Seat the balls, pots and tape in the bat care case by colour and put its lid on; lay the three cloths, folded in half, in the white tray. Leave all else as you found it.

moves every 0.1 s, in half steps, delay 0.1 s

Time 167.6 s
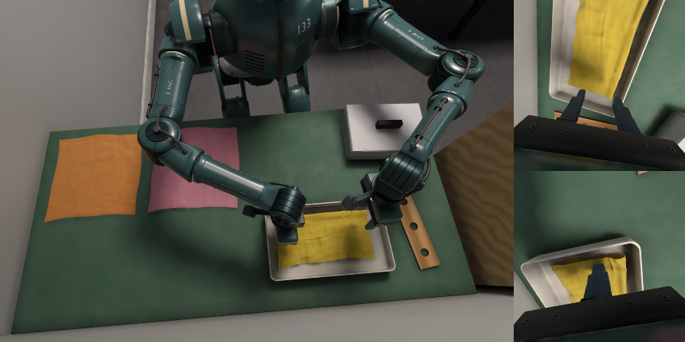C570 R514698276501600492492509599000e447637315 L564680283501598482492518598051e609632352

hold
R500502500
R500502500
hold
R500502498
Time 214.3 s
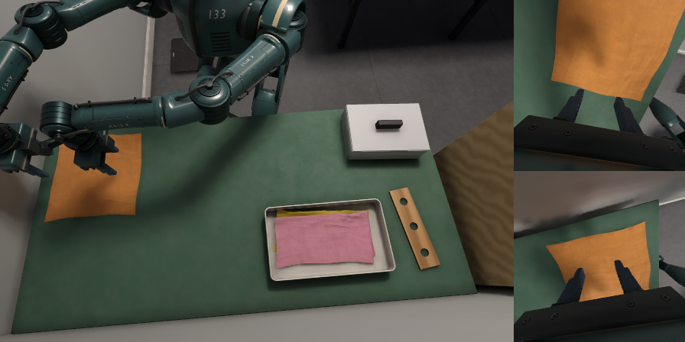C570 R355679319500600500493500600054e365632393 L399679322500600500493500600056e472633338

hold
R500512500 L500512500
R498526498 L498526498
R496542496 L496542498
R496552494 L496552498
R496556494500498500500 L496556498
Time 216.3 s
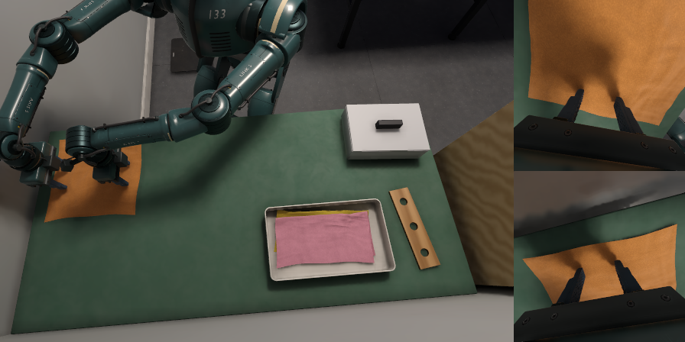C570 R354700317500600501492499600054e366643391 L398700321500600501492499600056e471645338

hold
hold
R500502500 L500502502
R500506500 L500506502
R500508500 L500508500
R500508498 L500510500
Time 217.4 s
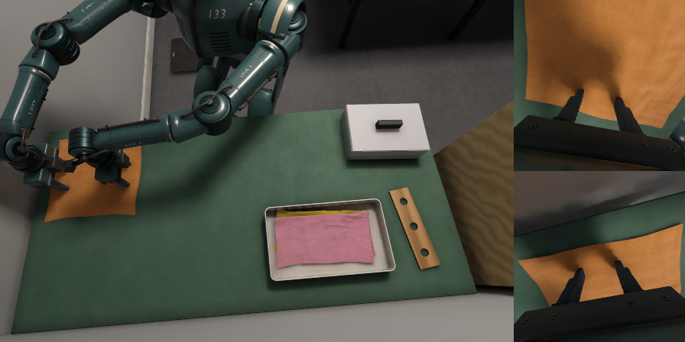C570 R354702317500600501493499600054e366644390 L398701321500600500492500600056e472646338

hold
R500510500
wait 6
L500508500
R500508500502500500490 L500508500500500500490
R500508500502500500490 L500508500500500500490
R500510500500500500490 L500510500502500500490
hold
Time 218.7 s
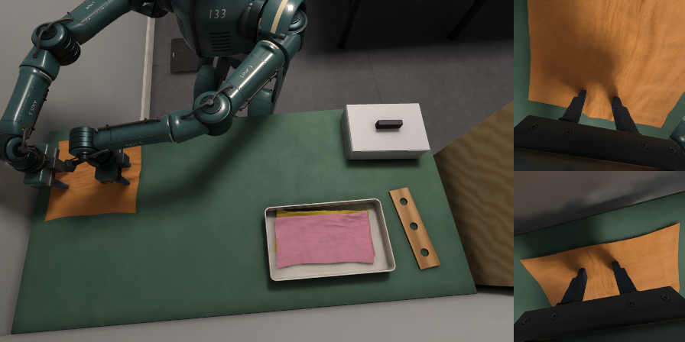C570 R354702317500600501492499600045e367644390 L398701321499600500492500600046e472646337

R498510502502500500490 L500508500500500498490
R498510500502500500494 L500508500500500498490
R500510500500500500503
L500510498502500500503
R500510500502500498490 L500510498502500500494
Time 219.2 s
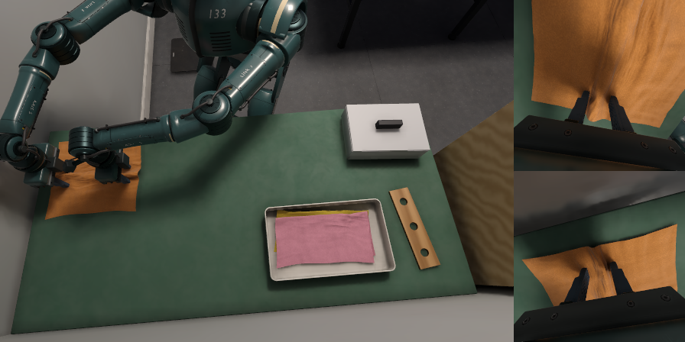C570 R354702317499600500492500600038e366644391 L398702321500600500492500600036e472646338

R500510500502500498490 L500510498500500500490
L500510502500500500490
R498508500500500500503 L500510502500500498504
R498510500
L500510502502500500500
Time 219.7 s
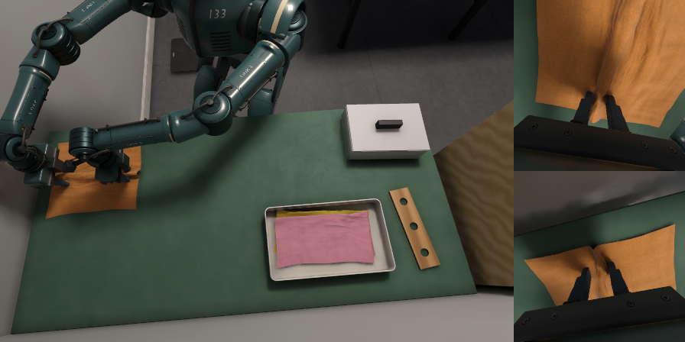C570 R354702317500600501492499600031e367644390 L398701320500600500492500600031e472646338

L498510504
hold
R498510502502500500490 L498510504502500498490
R498510502502500500490 L498510504502500498490
hold
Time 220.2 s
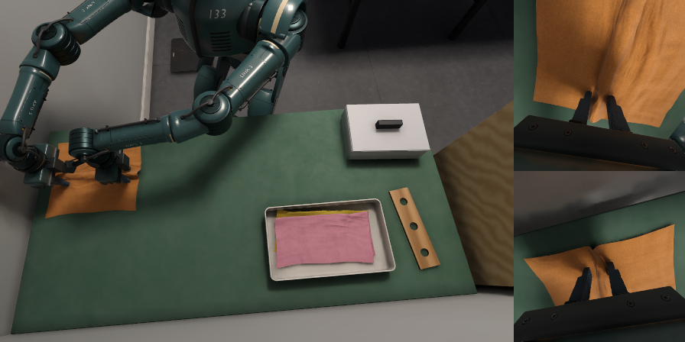C570 R354702317500600501492499600024e367644390 L398702321500600501492499600024e472646338

R500510500500500500503 L500508502
R498510500500500500493 L500510502500500500492
R498510502502500500490
R498510502502500500490
hold
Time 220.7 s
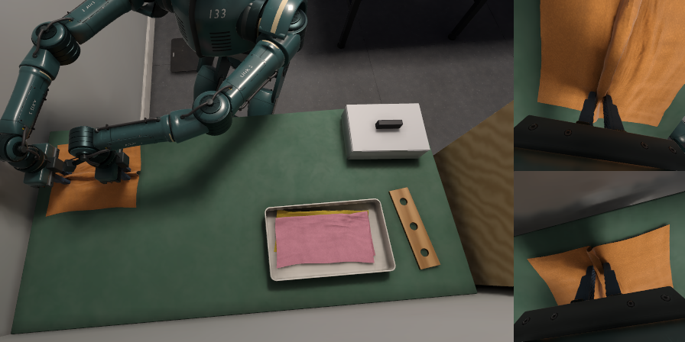C570 R354702317500600501492499600015e367644390 L398702321500600500492500600016e472646338

R500508500500500498494 L500510498502500500494
R500510500
hold
R500502498 L500502498
hold
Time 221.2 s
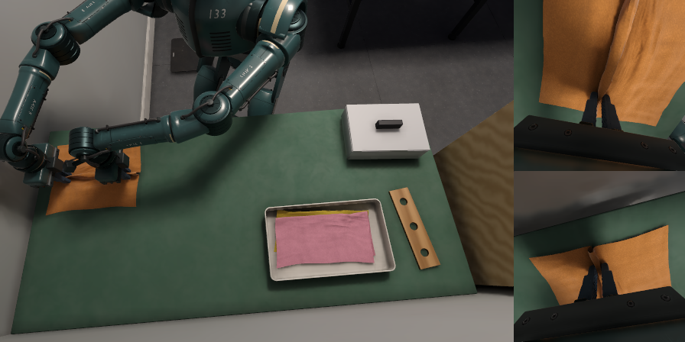C570 R354702317500600501492499600009e366644391 L398701321499600501492499600010e472646338

hold
R500502500500500500505 L500502500500500500505
hold
L500502500500500500496
R498502500500500500493 L500502500500500500493
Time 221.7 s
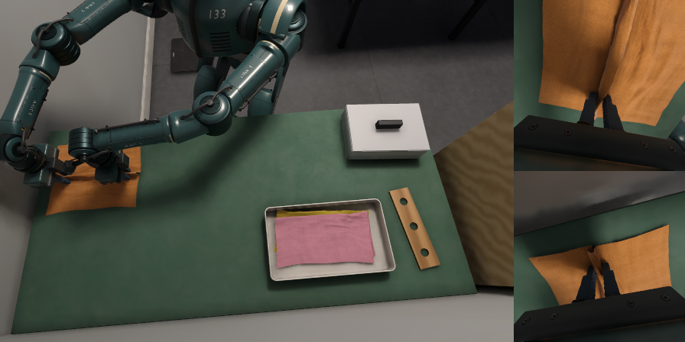C570 R354702317500600501492499600014e367644390 L398701321500600501492499600014e472646338

R498504500500500500493 L500504500500500500493
hold
R500504500500500500495 L498504500500500500495
hold
hold
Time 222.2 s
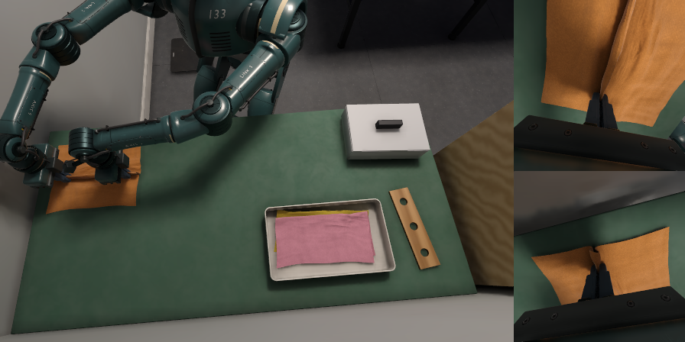C570 R354702317500600501492499600002e367644390 L398701321500600501492499600003e472646338

R500506500 L500506500
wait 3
R500494502 L498494502
R500480502 L498480502
R500462500 L498462500
R502448500 L500450500
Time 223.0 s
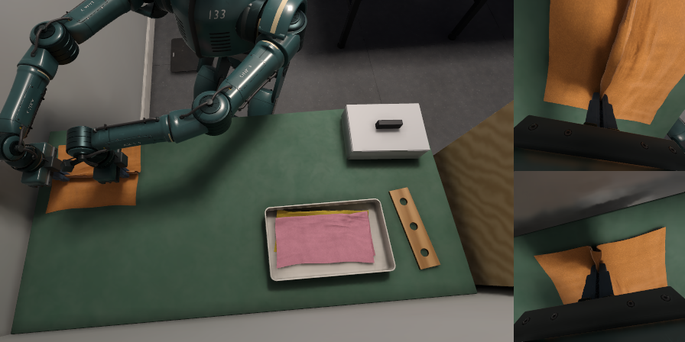C570 R354700317500600501492499600002e366643391 L398699321500600501492499600003e472645338

R502444500 L500444500
R500444500498500500500 L500444500
R502444502 L498444500
R502444502 L498446500
R502446500 L500446500
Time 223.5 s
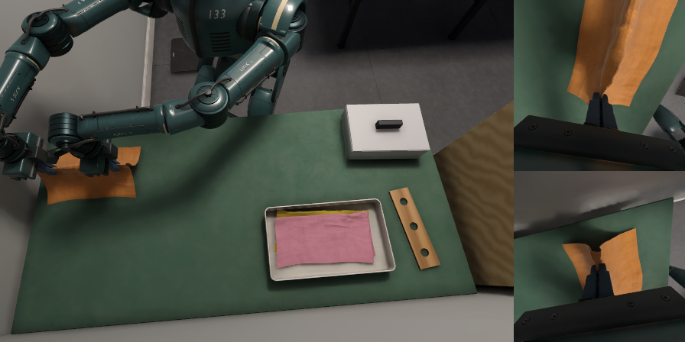C570 R354687317500600500492500600002e367636391 L398686321499600501492499600003e471639339

R504446500 L502446498
R508448502 L508450496498502500500
R516452503500504500500 L512452493498504500500
R524458503498510500500 L521458489498510500500e518472493
R532462504496514500500 L529462486496514500500
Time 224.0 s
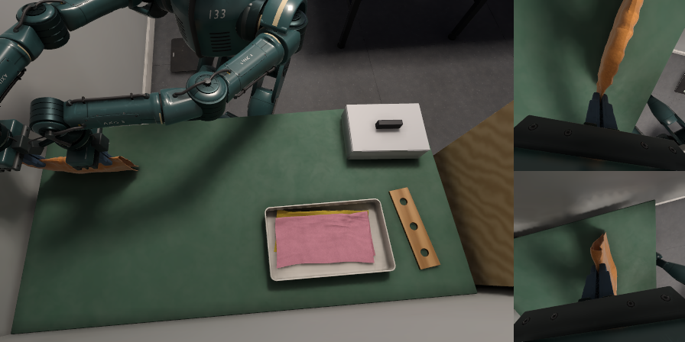C570 R357672317500600500495500600002e369630390 L399671319500600500494500600003e471632340

R538464506494518500500 L537468482496516500500
R542466506494518500500 L539470480496518500500
R544470506496518500500 L541472480496518500500
R548474507496518500500 L541472480496518500500
R550476507496520500500 L543476478496518500500
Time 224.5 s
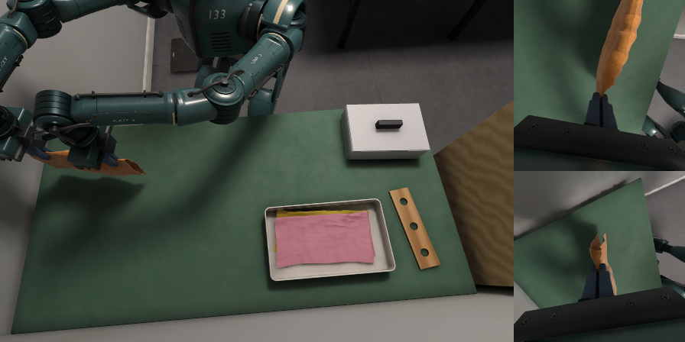C570 R367663319500600495510505599002e366625394 L409663315499600496509504599003e480627335

R550478507494522500500 L543478476494518500500
R550484505494522502500 L545482476494520500500
R552488505496520502500 L545486476494522502500
R554490505496520500500 L545490476496522502500e551496481
R554492505494520500500 L545492476496522502500e551496483
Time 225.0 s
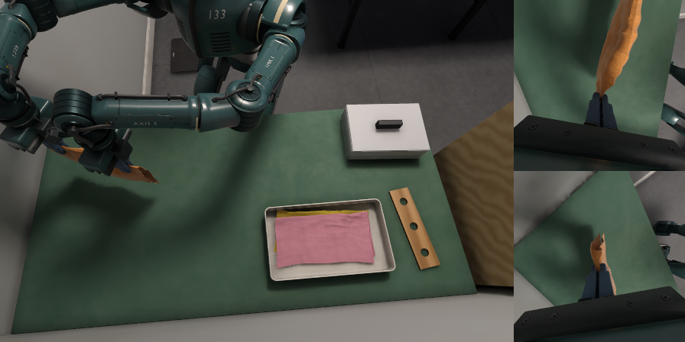C570 R379658320497600491526509596002e365622396 L419658309498600491525509596003e492625329

R554494505494522502500 L543492476494520502500e551494487
R554496505496520502500 L543494476494520502500e547504486
R554498505496520502500 L545496476496522502500e551504489
R552498505496520502500 L543500478496522502500
R546500504496518502500 L537500480496518502500
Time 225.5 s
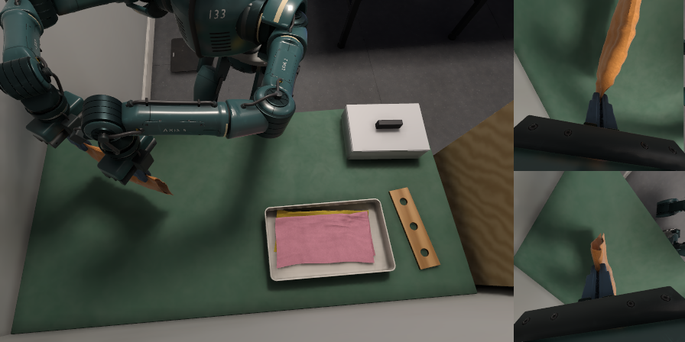C570 R393657321494599487543514589002e367620395 L431657303494599488543514589003e505625325

R540500504496516502500 L531500484496516502500
R528502504498512500500 L523500487498512500500
R520500501498508500500 L517500491498508500500
R510500501
hold
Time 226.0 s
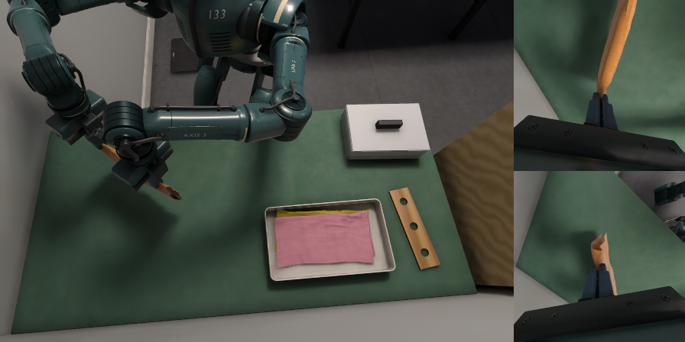C570 R403657322491599485554517582002e370618394 L439657298491599486554517582003e513626324

hold
hold
hold
hold
hold
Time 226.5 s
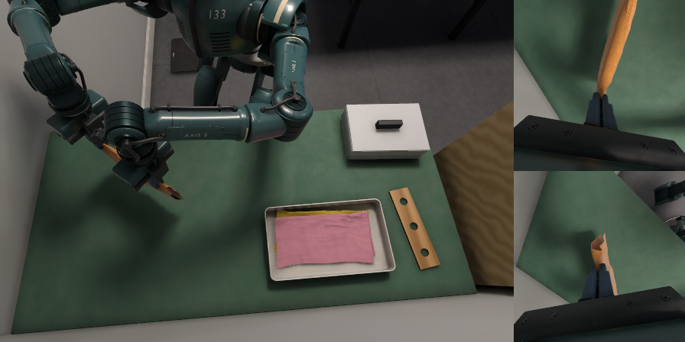C570 R403657322491598485554517582002e370618394 L439657298491599486554517582003e513626324

hold
hold
B500501503
B502504512
R500500500 L500500500 B504509525
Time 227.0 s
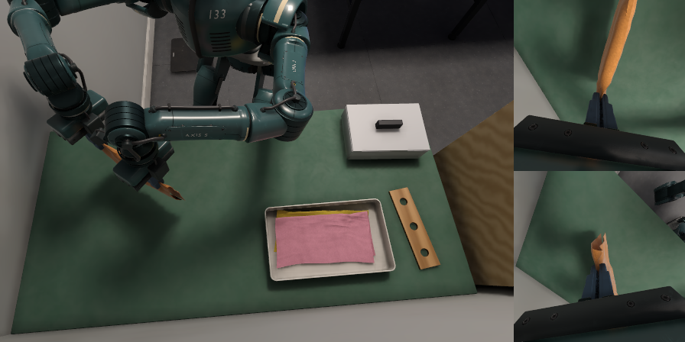C570 R404657322491598485554517582002e370618393 L440657298491599486554517583003e514626324

B506515538
B507520550
B508523560
B509526569
R502500500500500502500 B509528574
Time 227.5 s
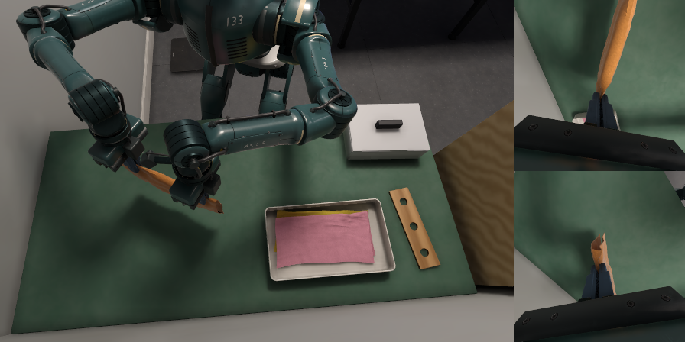C570 R431657305494599484539517590002e384618373 L470657288494599484539517591003e536626325

R500498500 B510530578
B510531579
B510530578
B509529575
B509526569
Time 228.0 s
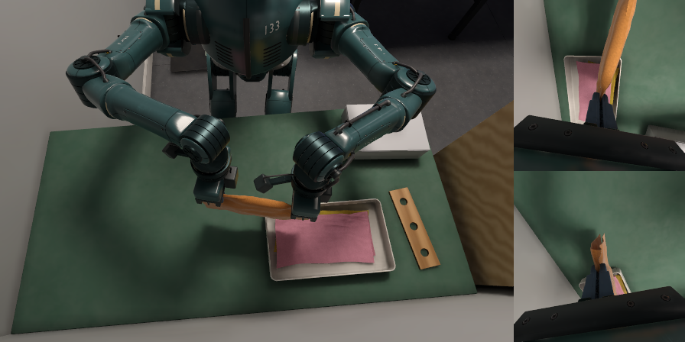C570 R482657287498598483513517598002e417618340 L524657282498599483512517598003e576626336

B508523561
B507519550
B505514538
B503509525
B501504512
